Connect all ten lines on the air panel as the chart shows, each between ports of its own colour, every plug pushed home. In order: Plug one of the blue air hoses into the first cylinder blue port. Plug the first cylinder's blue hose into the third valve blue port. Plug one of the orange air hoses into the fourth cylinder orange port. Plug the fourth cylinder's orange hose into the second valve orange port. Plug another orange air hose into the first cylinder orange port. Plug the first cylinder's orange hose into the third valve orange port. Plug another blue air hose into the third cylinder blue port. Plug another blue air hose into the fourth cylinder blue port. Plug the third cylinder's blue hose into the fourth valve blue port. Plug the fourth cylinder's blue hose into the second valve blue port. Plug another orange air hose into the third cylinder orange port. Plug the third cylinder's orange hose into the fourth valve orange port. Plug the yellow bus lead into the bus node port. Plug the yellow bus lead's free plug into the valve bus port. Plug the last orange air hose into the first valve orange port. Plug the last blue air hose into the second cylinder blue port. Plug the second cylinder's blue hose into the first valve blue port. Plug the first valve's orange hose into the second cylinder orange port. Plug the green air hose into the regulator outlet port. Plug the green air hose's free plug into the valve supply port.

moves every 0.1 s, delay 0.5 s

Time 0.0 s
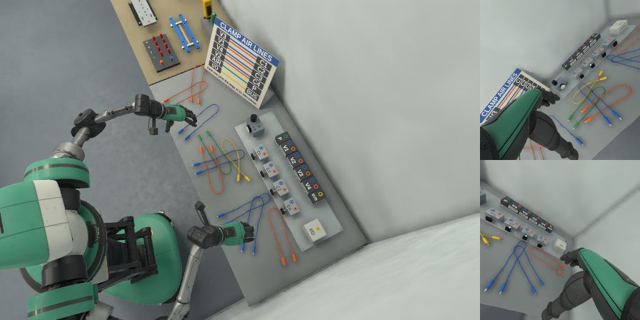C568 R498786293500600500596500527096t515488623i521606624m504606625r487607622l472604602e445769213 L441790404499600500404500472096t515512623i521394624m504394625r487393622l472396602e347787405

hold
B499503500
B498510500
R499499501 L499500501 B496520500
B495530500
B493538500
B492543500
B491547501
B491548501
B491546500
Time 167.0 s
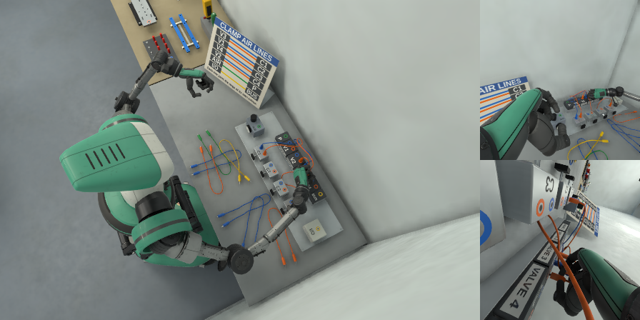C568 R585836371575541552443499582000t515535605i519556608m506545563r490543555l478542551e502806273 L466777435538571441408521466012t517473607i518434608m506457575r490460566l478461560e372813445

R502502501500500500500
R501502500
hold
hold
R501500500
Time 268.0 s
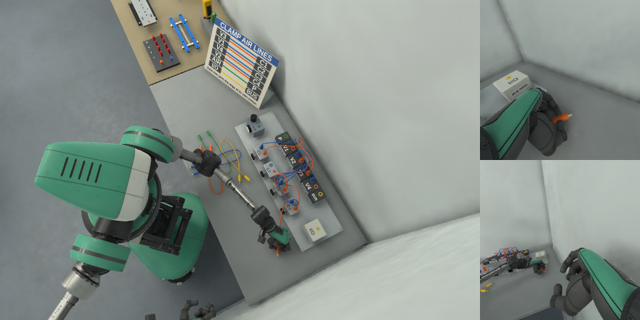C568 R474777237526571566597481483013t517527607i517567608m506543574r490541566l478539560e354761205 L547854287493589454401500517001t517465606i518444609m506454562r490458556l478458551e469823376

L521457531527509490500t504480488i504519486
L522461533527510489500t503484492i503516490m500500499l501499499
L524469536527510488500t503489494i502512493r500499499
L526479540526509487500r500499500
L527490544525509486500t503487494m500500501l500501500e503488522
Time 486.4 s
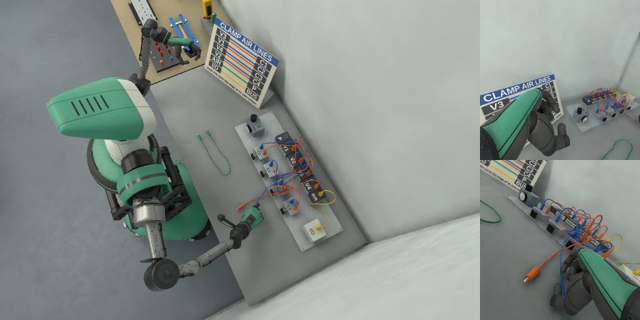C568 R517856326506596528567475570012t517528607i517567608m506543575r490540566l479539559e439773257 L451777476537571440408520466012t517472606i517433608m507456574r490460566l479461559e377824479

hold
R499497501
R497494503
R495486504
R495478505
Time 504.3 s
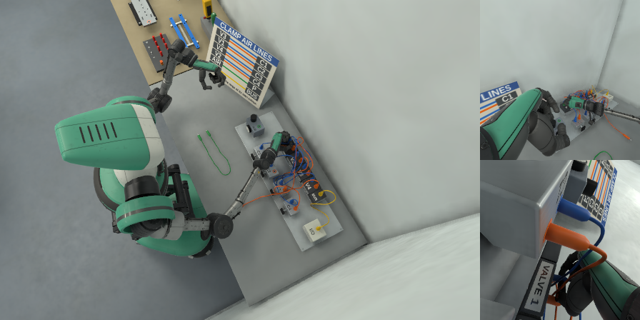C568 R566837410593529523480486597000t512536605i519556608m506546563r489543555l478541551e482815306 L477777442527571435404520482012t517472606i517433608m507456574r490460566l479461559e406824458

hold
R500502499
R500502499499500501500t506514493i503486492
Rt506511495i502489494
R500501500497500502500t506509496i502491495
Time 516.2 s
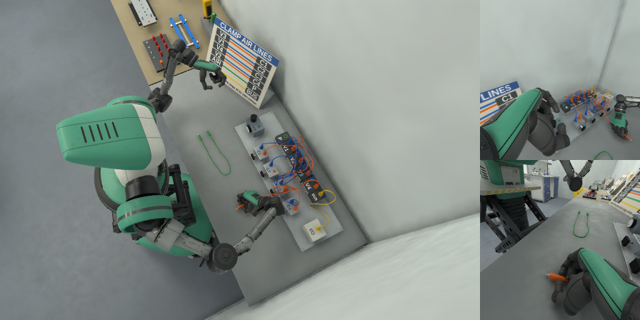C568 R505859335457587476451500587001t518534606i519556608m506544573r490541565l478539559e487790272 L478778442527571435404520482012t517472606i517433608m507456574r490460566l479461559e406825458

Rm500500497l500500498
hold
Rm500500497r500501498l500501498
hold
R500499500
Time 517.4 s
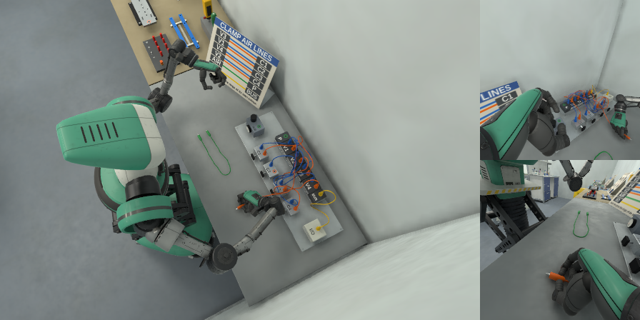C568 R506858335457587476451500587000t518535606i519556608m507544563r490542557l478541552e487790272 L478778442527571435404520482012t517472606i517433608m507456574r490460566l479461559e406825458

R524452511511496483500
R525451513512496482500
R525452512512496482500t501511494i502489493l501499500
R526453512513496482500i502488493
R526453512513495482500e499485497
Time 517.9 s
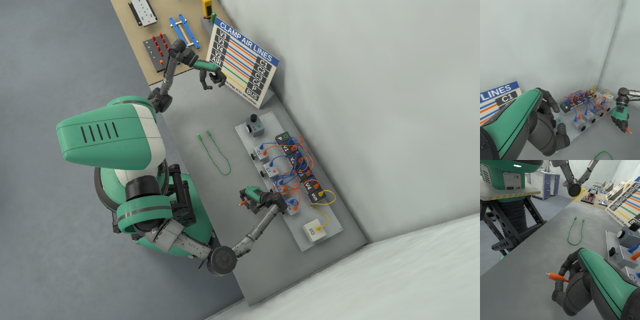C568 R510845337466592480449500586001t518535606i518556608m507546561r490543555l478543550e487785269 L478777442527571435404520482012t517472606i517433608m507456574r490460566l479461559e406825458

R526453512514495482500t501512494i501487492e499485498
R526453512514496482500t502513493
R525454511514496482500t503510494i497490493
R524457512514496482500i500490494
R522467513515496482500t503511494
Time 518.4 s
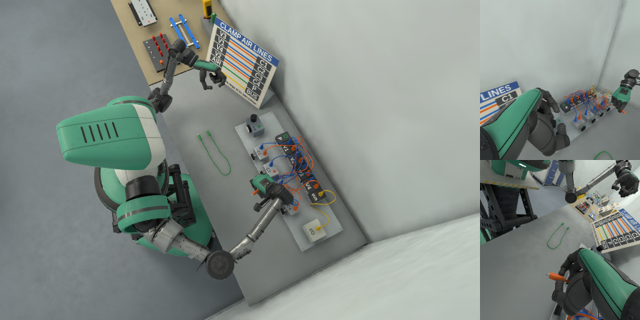C568 R524821344498600499443500582001t518535606i520556608m507546562r490543555l478542550e487776266 L478778442527571435404520482012t517472606i517433608m507456574r490460566l479461559e406825458

R518484515515495483500t502512494i503488493
R510508516515495483500t502513493i503487492e494513490
R504528518516496483500t502516491i503485490e491521486
R500543520517496484500t502517490i504484489e489529486
R498552521517495484500t502519489i504483488e489534490
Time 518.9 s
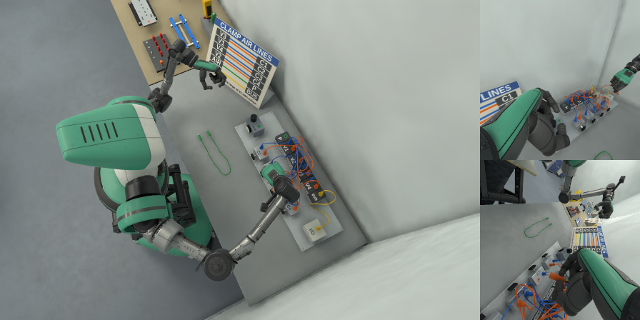C568 R539796351529593524436500577001t518534606i519556608m507546562r490543555l478542550e487770266 L478778442527571435404520482012t517472606i517433608m507456574r490460566l479461559e406825458

R497555522516495484500t502521487i504481486
R498555521516496486500t503521487
R500551520514497489500
R502546518510498491500
R505535515505499494500e499524515
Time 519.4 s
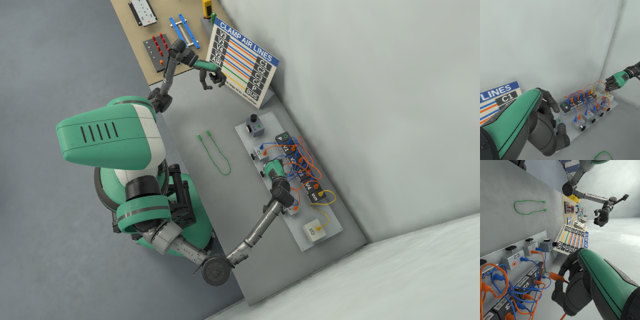C568 R545801361551570550430500571001t518535606i519556608m507546562r490543555l478542550e484778262 L478778442527571435404520482012t517472606i517433608m507456574r490460566l479461559e406825458

R506526511502499497500e502514514
R505516507e502508511
R503510504e501505507
Re501502503
hold
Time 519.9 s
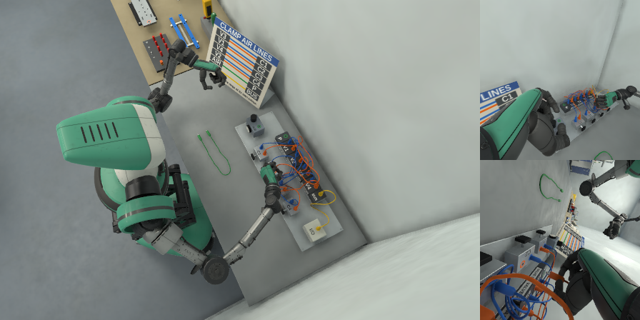C568 R545827373560542568425500567001t518535606i519556608m507546562r490543555l478542550e480798264 L478777442527571435404520482012t517472606i517433608m507456574r490460566l479461559e406825458

hold
hold
R499501500501500500500
R498504500502500500500
R498505501502500499500
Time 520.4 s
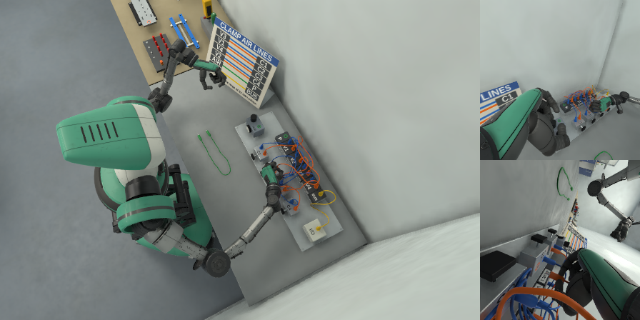C568 R548835376561539569425501566001t518535606i519556608m507546562r490543555l478542550e481803269 L478778442527571435404520482012t517472606i517433608m507456574r490460566l479461559e406825458

R499505501502500499500
R499505501502500499500
R498506501502500499500
R498506501
R500505500e496508503
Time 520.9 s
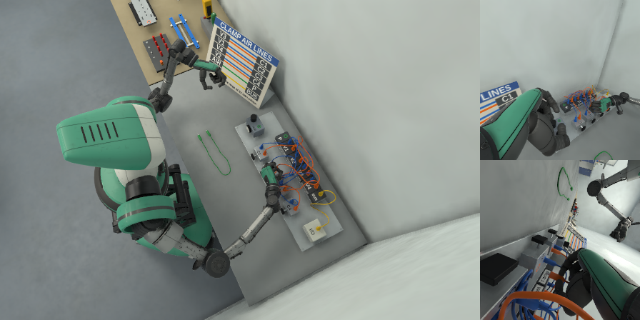C568 R547836376561538569425500566001t518535606i519556608m507546562r490543555l478542550e480804269 L478777442527571435404520482012t517472606i517433608m507456574r490460566l479461559e406825458

R500504500
R500505500
R500504500
R499505500
R499505500
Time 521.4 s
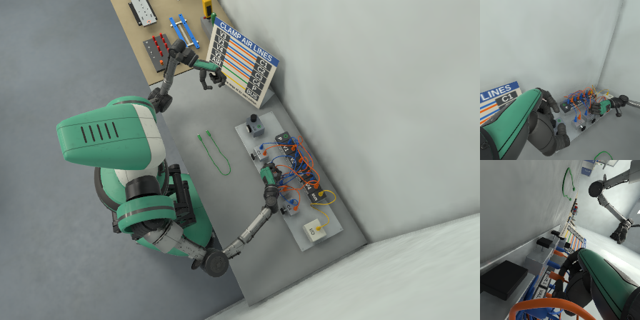C568 R547839377562535570425499566001t518535606i519556608m507546562r490543555l478542550e479807270 L478778442527571435404520482012t517472606i517433608m507456574r490460566l479461559e406825458

R499507500499500501500
R499507500
R500508500499500501500
R500509500
R500510500
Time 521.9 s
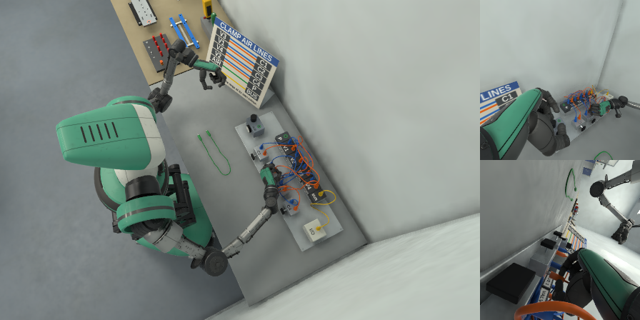C568 R547841377562535570425499566001t518535606i519556608m507546562r490543555l478542550e478809271 L478777442527571435404520482012t517472606i517433608m507456574r490460566l479461559e406825458

R500512500
R500513500
R500511501
R500513501
R501501500
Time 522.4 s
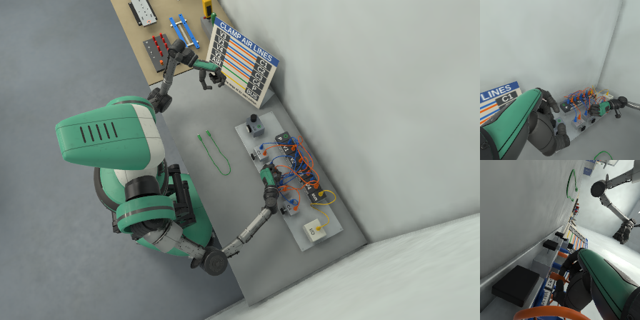C568 R547842377562536570425499566001t516535606i519556608m507546562r490543555l478542550e478809271 L478777442527571435404520482012t517472606i517433608m507456574r490460566l479461559e406825458

R500500500
R501501501
hold
hold
hold
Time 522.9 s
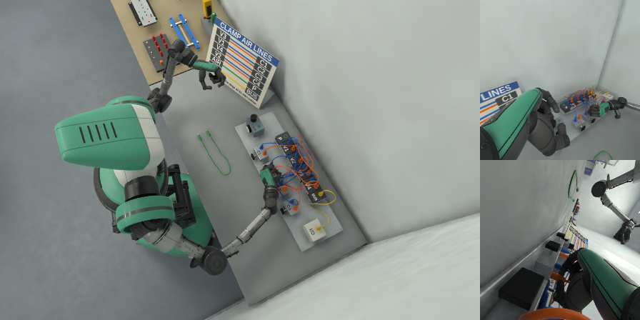C568 R547843376562536570425499567001t516535605i519556608m507546562r490543555l478542550e477810272 L477777442527571435404520482012t517472606i517433608m507456574r490460566l479461559e406825458

R500500500
hold
hold
hold
Rt502514492i503486491 L500500500
Rt500503498i500496498
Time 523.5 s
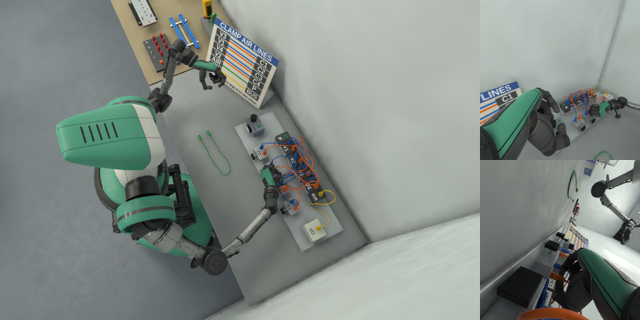C568 R547843376561537570425499566001t517535606i519556608m507546562r490543555l478542550e477810271 L478777442527571435404520482012t517472606i517433608m507456574r490460566l479461559e406825458

Rt500499500i500501500
Rt500498500i500501500
Rt500498500i500501500
Rt500497500i500502499
Rt500493500i499508499m500499503r500499502l500499501
Rt500492501i499510499m500498507r500498506l500499503
Rt500496500i499506500m500498507r500499504l501498506
Rt501501500m500499507r500498504l501499504
Rm500500505r500499505
R499498500t500501500l500500502
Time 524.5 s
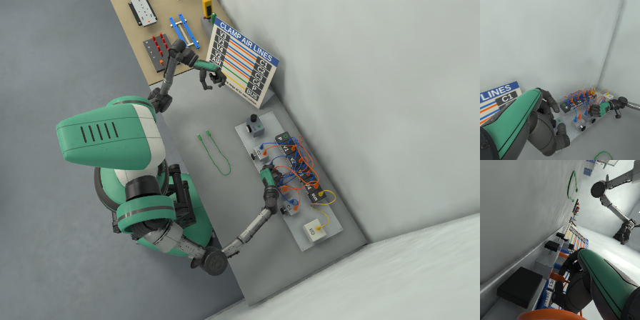C568 R547843376561537570425499566005t517532606i518559608m507546562r490543555l478542550e477810271 L478778442527571435404520482012t517472606i517433608m507456574r490460566l479461559e406825458

R498495499m500500502r500501503
R497489496r500500502l500500502
R494483493l500500502
R489478489r500500501
R485475485499501501500
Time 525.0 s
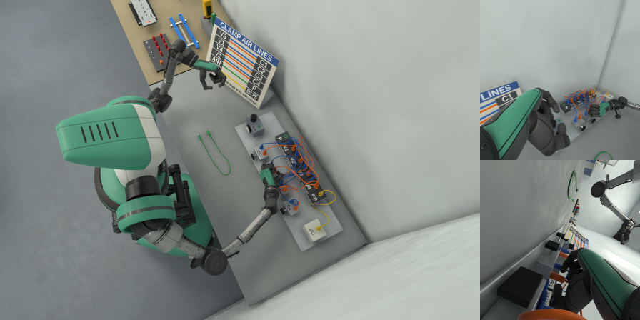C568 R547843376561537570425499566013t517527606i517567608m507543572r490540562l479540556e477810271 L478778442527571435404520482012t517472606i517433608m507456574r490460566l479461559e406825458

R482474485497504503500
R480474489495508506500l501499501
R479475495492512509500e502462479
R480476501490515511500e508454486
R482480505490517512500e510458495
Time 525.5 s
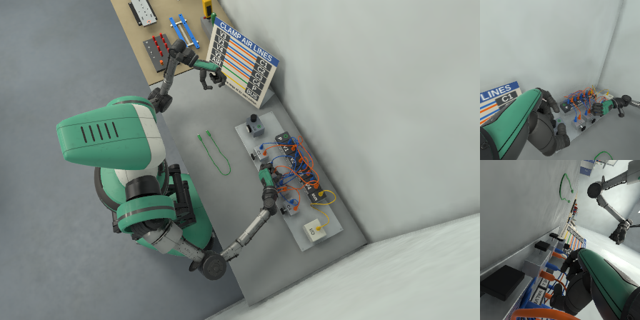C568 R544836374562537570425499566013t517527606i517567608m507543574r490540566l478540559e476807266 L478778442527571435404520482012t517472606i517433608m507456574r490460566l479461559e406825458

R484483506491517513500
R483486507492518515500
R482491508492520517500
R481498509493522518500
R480505509494522519500
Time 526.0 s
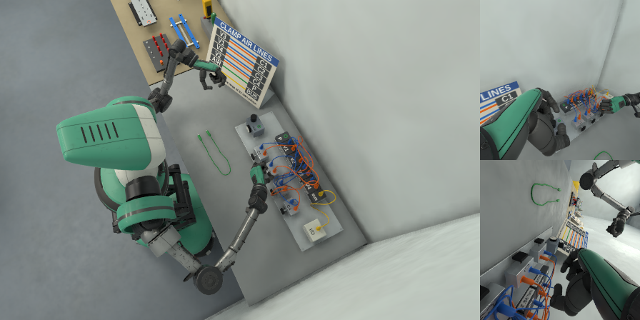C568 R534824369567551554437500578013t517527606i517567608m507543574r490540566l479539560e476790255 L478778442527571435404520482012t517472606i517433608m507456574r490460566l479461559e406825458

R480511509495522519500
R479514509496522520500
R479514508498522520500
R479512508500522520500
R478509508502522519500e507504515
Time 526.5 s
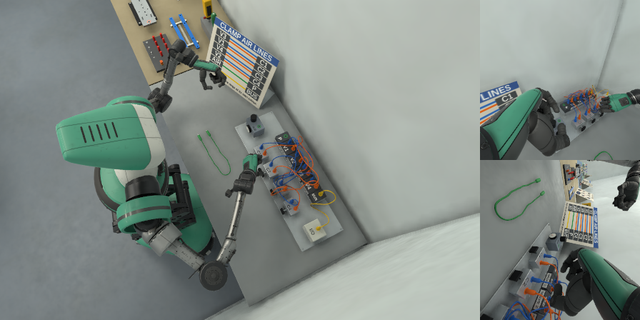C568 R525819372562575522467499594013t517527606i517567608m507543574r490540566l479539560e481781259 L478778442527571435404520482012t517472606i517433608m507456574r490460566l479461559e406825458

R477506508503522519500
R476503508504522519500
R475501508506522519500
R476500507507520517500
R479500505507518515500
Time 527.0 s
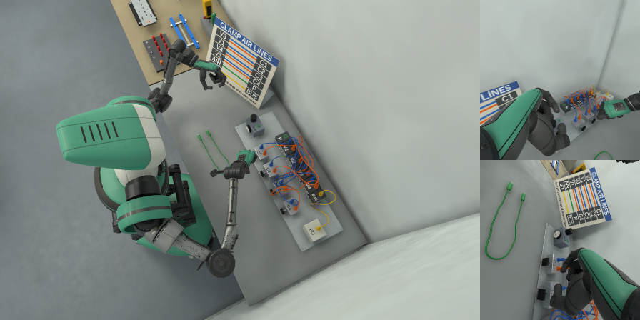C568 R513826375535593498506499600013t517527606i517567608m507543574r490540566l479539560e487784268 L478778442527571435404520482012t517472606i517433608m507456574r490460566l479461559e406825458

R484500504506514511500
R490500503504509508500
R494500502502504504500
hold
hold
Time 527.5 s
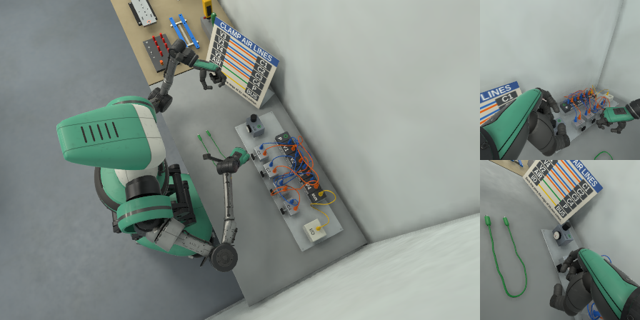C568 R499829379502600500544499590013t517527606i517567608m507543574r490540566l479539560e488788273 L478778442527571435404520482012t517472606i517433608m507456574r490460566l479461559e406825458

R500499499500500500500
hold
B499501504
R500500500 B495503516
B490507533
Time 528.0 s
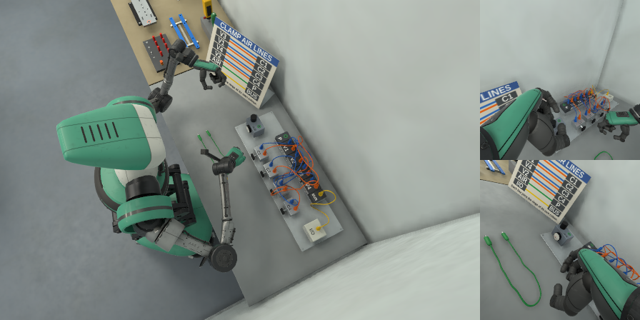C568 R494829381490599507557500582013t517527606i517567608m507543574r490540566l479539560e487790273 L478778442527571435404520482012t517472606i517433608m507456574r490460566l479461559e406825458

B485510549
B481513560
B479514567
B479514569
B480512565
B483511556
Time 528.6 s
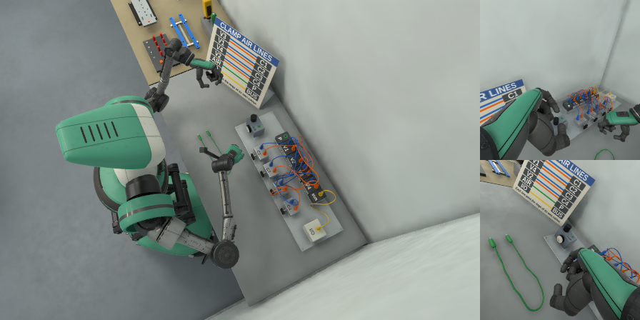C568 R491829386489599507553500585013t517527606i517567608m507543574r490540566l479539560e489790278 L472778446530571436405519477012t517472606i517433608m507456574r490460566l479461559e398825459

B487508542
B492505525
hold
hold
hold
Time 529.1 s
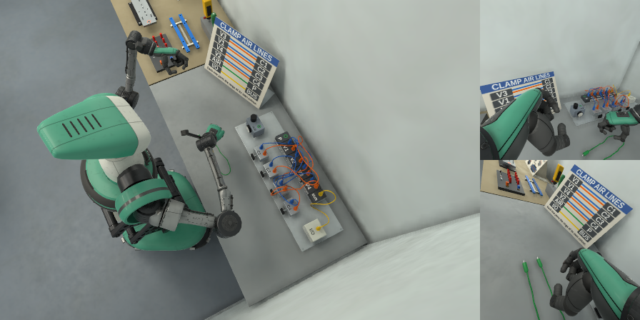C568 R467829410488599504532500595013t517527606i517567608m507543574r490540566l479539560e491790304 L435778465544571444412520456012t517472606i517433608m507456574r490460566l479461559e362825460

hold
hold
hold
hold
hold
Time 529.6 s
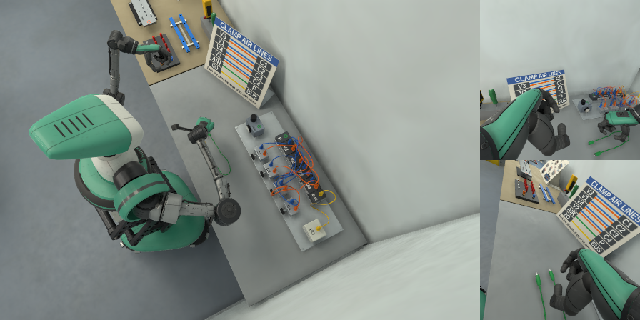C568 R458829417488599503524500597013t517527606i517567608m507543574r490540566l479539560e491790313 L422778469548571448416520449012t517472606i517433608m507456574r490460566l479461559e349825458

R501502501500502501500
R501504502501504503500
R502509505503508507500
R504513507504512510500
R504518509505515513500
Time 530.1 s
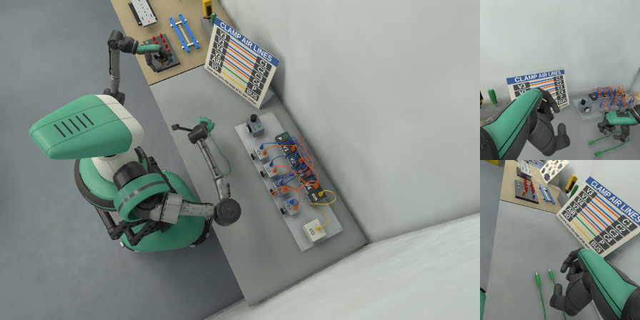C568 R458829417488599503524500597013t517527606i517567608m507543574r490540566l479539560e491790313 L422778469548571448416520449012t517472606i517433608m507456574r490460566l479461559e349825458

R505521511507518514500
R505523511508519514500
R504524509508517512500
R503525507507514510500
R502526505505510507500
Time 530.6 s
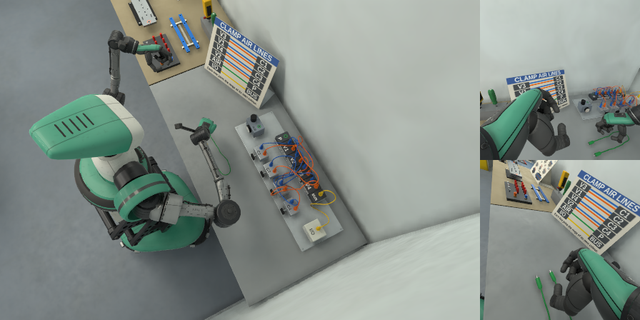C568 R459832419480598508535500594013t517527606i517567608m507543574r490540566l479539560e490794312 L422778469548571448416520449012t517472606i517433608m507456574r490460566l479461559e349825458

R501524503503506504500
R500520501e496507499
R500514500
R500508500
R500504500
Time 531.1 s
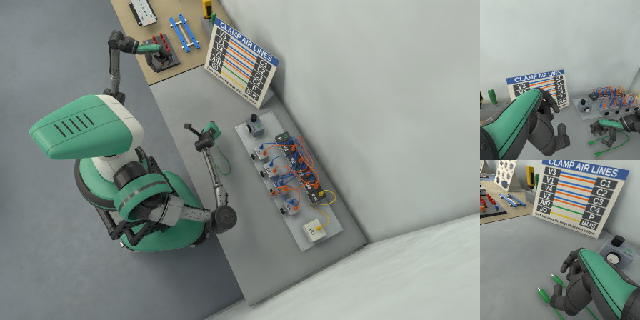C568 R461844425463589528561500579013t517527606i517567608m507543574r490540566l479539560e485804309 L422778469548571448416520449012t517472606i517433608m507456574r490460566l479461559e349825458

hold
hold
hold
R501500500
R502501502500501500500
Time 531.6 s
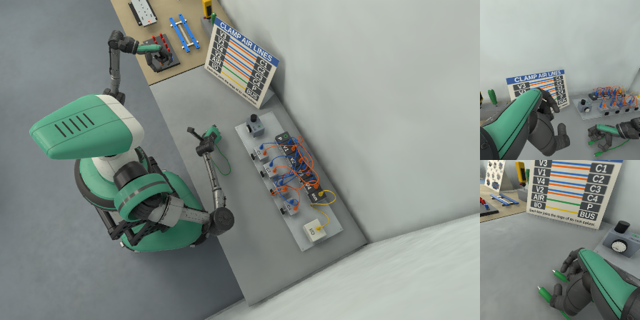C568 R461853426462587532565500576013t517527606i517567608m507543574r490540566l479539560e483808308 L422778469548571448416520449012t517472606i517433608m507456574r490460566l479461559e349825458

R504501503
R504501503500501500500
R504501503
R504501503500501500500
R505501502
R505501502500501500500
R503502502
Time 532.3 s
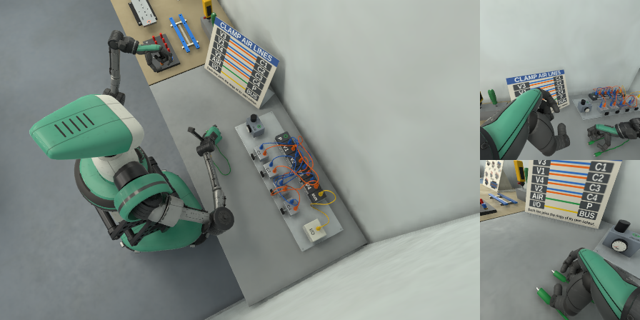C568 R462854426462587533565500576013t517527606i517567608m507543574r490540566l479539560e483809309 L422778469548571448416520449012t517472606i517433608m507456574r490460566l479461559e349825458

R501504501
R500505500
R500506500
R500506500
R500506500
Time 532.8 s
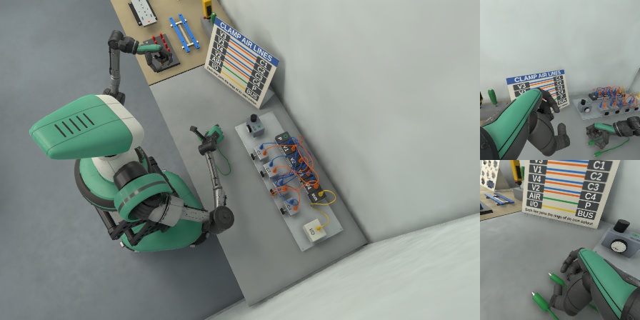C568 R465855428463587533567500575013t517527606i517567608m507543574r490540566l479539560e483809310 L422778469548571448416520449012t517472606i517433608m507456574r490460566l479461559e349825458

R500505500
R500505500
R500505500
R500500500
hold
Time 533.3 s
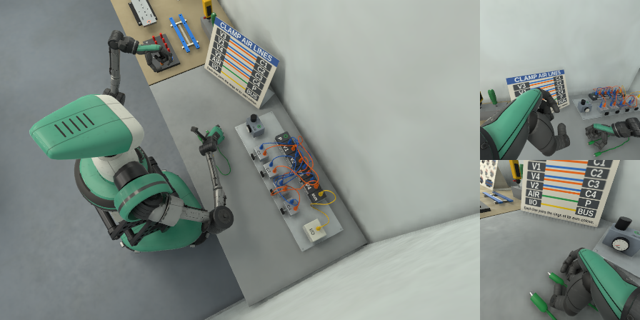C568 R465858428463587533567500574013t517527606i517567608m507543574r490540566l479539560e482810310 L422778469548571448416520449012t517472606i517433608m507456574r490460566l479461559e349825458

hold
hold
hold
hold
R499500500t500503500i500497500
